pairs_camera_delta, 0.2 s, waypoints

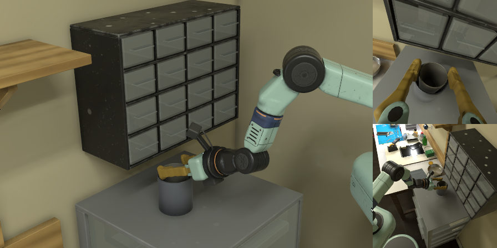R -23 96 1195, -67 12 73, 68 -29 67, 60. Camera 1531, -2 -92 -38

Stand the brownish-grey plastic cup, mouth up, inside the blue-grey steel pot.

position x=+0 y=+3 z=+1 rotation rx=-0.1 ry=+0.0 rz=+0.0 grip=-7
